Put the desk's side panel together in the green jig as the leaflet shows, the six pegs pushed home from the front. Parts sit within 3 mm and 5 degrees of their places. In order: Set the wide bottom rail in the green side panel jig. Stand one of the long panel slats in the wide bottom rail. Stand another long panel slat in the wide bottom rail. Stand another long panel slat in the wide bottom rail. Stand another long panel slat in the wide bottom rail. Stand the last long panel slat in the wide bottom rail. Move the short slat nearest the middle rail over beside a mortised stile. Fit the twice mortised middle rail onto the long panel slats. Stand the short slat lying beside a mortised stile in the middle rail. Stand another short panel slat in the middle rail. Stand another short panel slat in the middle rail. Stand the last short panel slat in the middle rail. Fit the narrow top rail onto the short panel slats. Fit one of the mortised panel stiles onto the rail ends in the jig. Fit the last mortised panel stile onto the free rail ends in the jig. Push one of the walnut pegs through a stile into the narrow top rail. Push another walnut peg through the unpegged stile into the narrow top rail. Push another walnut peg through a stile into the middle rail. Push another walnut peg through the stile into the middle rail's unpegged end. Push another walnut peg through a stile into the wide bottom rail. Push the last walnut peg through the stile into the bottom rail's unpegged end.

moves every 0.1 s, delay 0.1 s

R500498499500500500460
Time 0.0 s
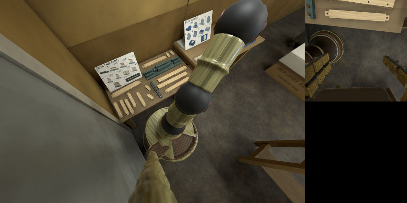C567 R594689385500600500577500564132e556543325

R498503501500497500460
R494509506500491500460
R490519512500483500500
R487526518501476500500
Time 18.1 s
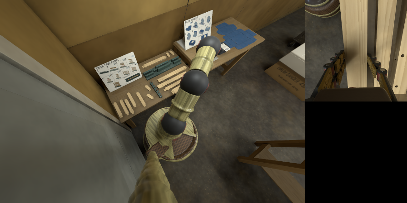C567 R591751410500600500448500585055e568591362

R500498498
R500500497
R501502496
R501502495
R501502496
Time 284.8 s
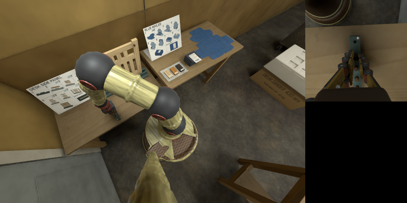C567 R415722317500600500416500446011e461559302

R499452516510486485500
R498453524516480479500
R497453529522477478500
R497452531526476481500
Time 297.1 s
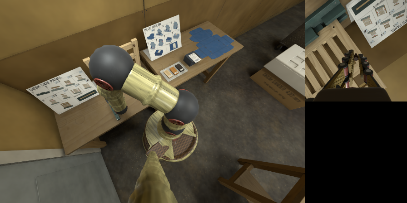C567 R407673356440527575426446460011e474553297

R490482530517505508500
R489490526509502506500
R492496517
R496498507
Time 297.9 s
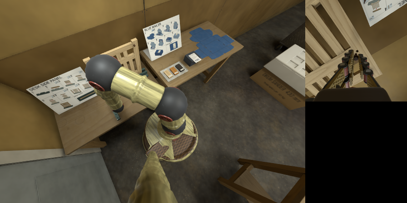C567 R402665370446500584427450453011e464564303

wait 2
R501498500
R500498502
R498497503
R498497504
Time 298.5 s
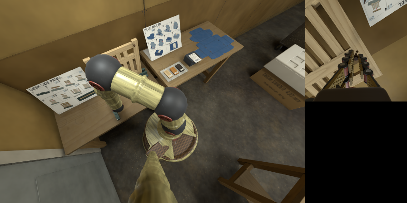C567 R401665370446500584427450453011e464564303

R498497504
R498498504
R497498504
R497498503499500499500
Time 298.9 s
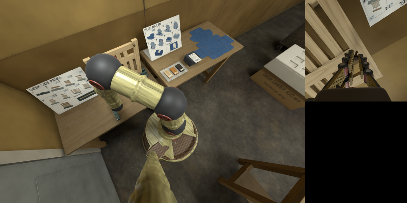C567 R400664372446500584427450453011e464564304

R498497503
R498497504
R498497504
R498498504
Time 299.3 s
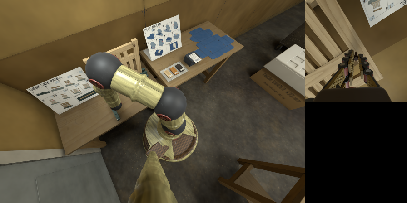C567 R398664374446501584427450453011e464563305

R498498504
R498498505
R498498505
R499498505
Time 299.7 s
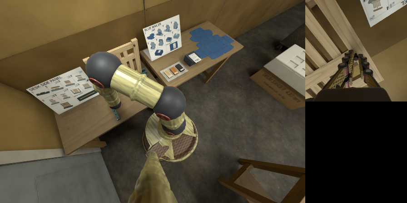C567 R397664376446501584427451453011e464564305

R499498504
R499498504
R499498504
R499498505
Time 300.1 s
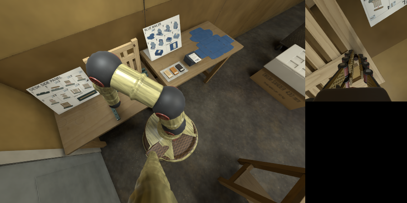C567 R396664377446501584427451453011e464564306

R498498505
R498498505
R498498505
R498498504
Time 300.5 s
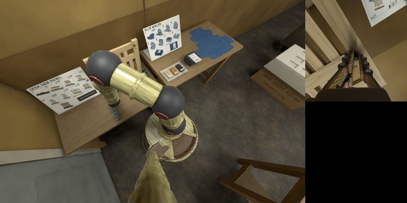C567 R394664379446501584427451453011e464564308

R499498504
hold
hold
R502498499
R503498498
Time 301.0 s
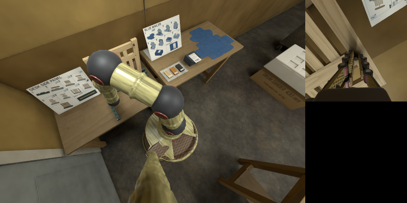C567 R394664381445501584427451453011e464565308

hold
hold
hold
R501498500500500501510
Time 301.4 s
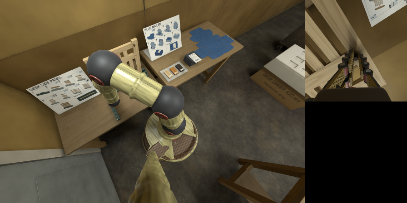C567 R394664380446501584427451453011e464565308

R501498500500500501509
hold
hold
hold
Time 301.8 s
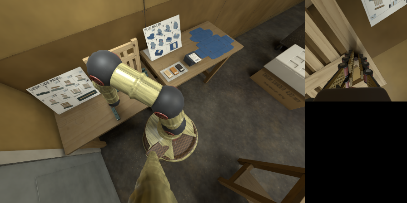C567 R394664380446501584427450453012e464565308

hold
R503499499
R507499492
R511499484499500499504
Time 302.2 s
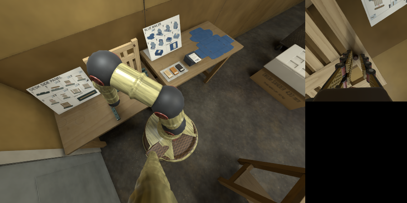C567 R394664380446501584427450453020e464565308

R515504473496499497500
R516511468490496494500
R511521469481491492500
R505528473474487492500
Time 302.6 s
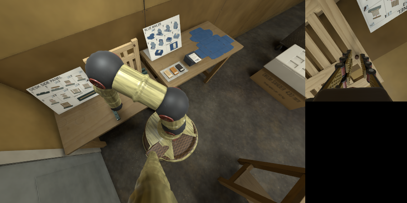C567 R400668369443512581426450455023e467561303

R502533475470485491500
R502534474469485489500
R502533473470486484500
R504533472473486479500
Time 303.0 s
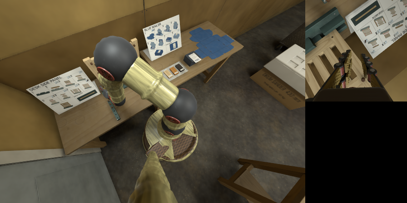C567 R400682358433549556427443463024e477551303

R504533473478487473500
R505533475483488469500
R504532474487487468500
R505532474488486468500
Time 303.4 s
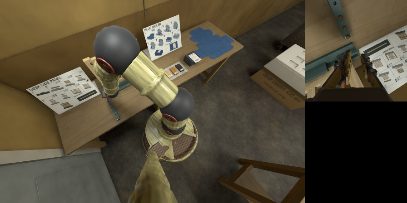C567 R401696347452584527415463463024e479546305

R505530475489486470500
R504528477489487473500
R504527480490489478500
R503525485492492483500
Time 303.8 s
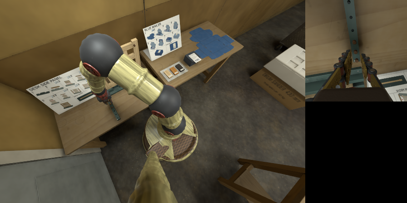C567 R403709337487599506413491451024e467552308

R503521491496496489500
R502515496498498495500
R502507499
R501501500
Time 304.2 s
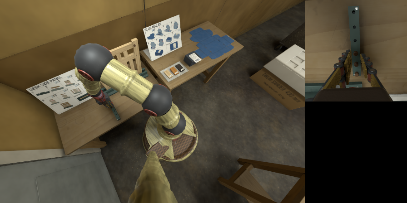C567 R404718333500600500416500446024e458560310

hold
hold
hold
hold
R502508500
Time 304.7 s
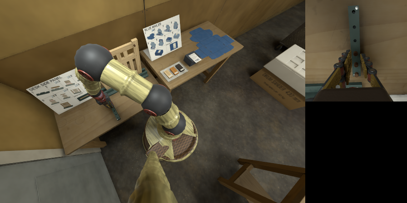C567 R403718333500600500416500446024e457561310

R502516500
R502520500
R500514501
R501507500
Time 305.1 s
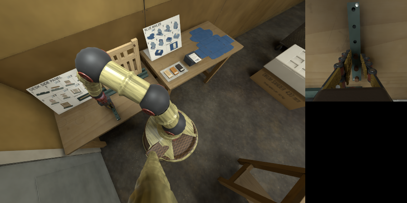C567 R404725333500600500416500446024e454565312

hold
R501498499
R502498499500500500476
hold
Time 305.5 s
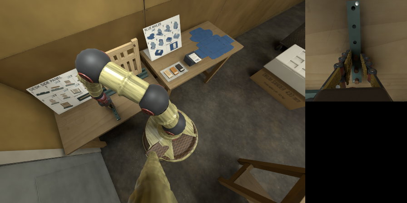C567 R404726333500600500416500446024e453566312

hold
hold
hold
hold
hold
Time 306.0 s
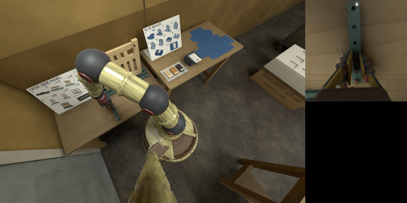C567 R404726333500600500416500446014e453566312

hold
R501499500
hold
hold
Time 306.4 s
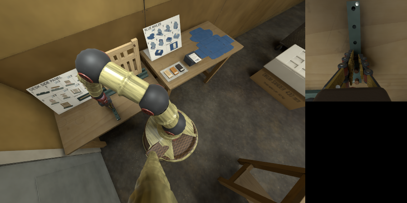C567 R404726333500600500416500446011e453566312

R501489500
R502478501500500501500
R505465505501499503500
R512460510502499506500
R524462523506500513500
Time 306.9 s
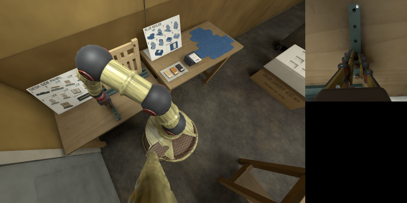C567 R405719334498600501416499445011e458561311

R536468534511502518500
R542472540514504520500
R541473540516505520500
R541473540517507519500
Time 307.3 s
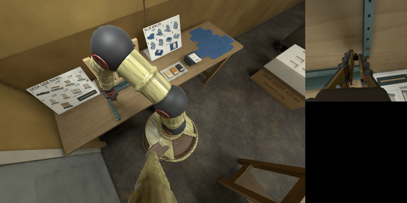C567 R416705346476596514417487446011e477547310

R544472543517509518500
R547471547518511518500
R547471546519511517500
R546471545520510517500
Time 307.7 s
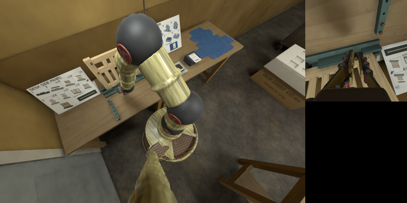C567 R432694363454580539416476451011e494542309

R545470544521509518500
R545471544519510519500
R546471544517512521500
R546470544516512522500
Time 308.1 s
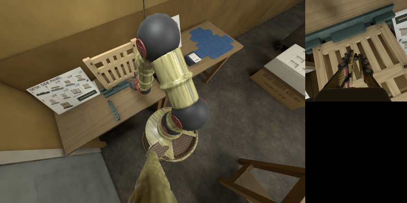C567 R448684379444557561417468454011e505545314

R546470544516512522500
R543472543516510519500
R538474542517508516500
R525480540514505512500
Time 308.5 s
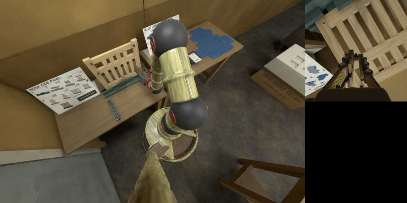C567 R468670399443520580423452457011e513554325

R511486537511503508500
R500492529
R495497519503501501500
R495498509
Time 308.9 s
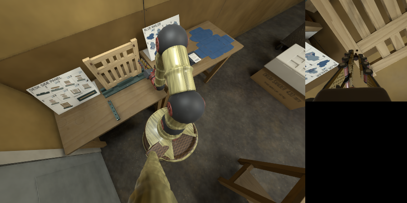C567 R474665413445501584427450453011e516562334

hold
hold
Re495496516
Re495496517
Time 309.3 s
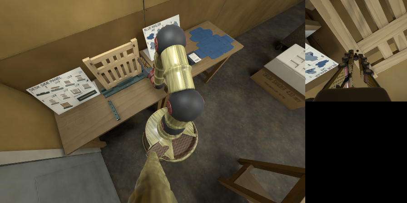C567 R473665416446500584427450453011e516563335

hold
Re497499508
Re498499507
hold
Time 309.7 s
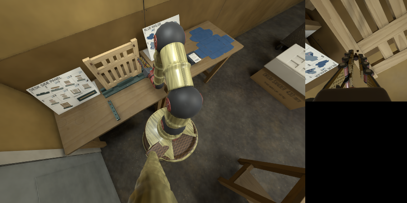C567 R472665416446500584427450453011e515562337

hold
hold
R500499498
hold
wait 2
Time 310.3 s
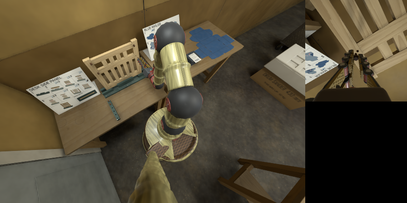C567 R472665416446500584427450453011e515562338

R499498500
R497498501
R496498502
R495498502
R495498502
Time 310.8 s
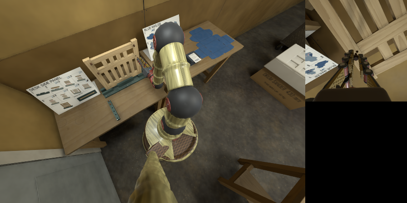C567 R471665417446500584427450453011e514563338

R496498502
R496498503
R496498503
R496498503
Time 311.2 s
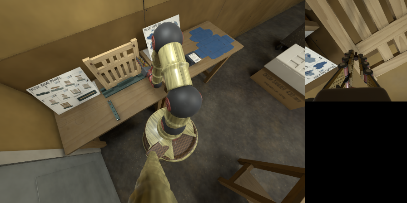C567 R469664418446500584427450453011e513563338

R497498503
R497498504
R497498504
R497499504
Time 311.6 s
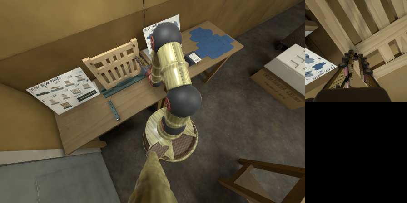C567 R468664420446500584427450453011e512563338

R497499503
R497499504
R497498504
R497498504500499500500
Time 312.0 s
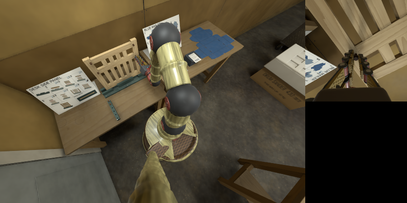C567 R466664422446500584427450453011e511564339

R497498504
R497499504
R496498504
R497498504
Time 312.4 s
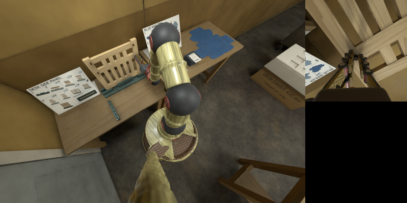C567 R465664424445500584428450452011e511564340

R496498504
R497499503
hold
hold
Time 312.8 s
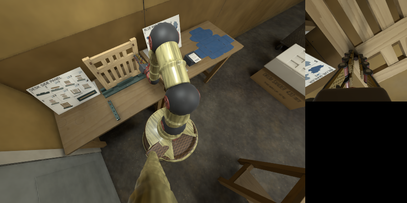C567 R464664426445500584427450452011e510564340

R500498498
R501498497
hold
Re496501508
hold
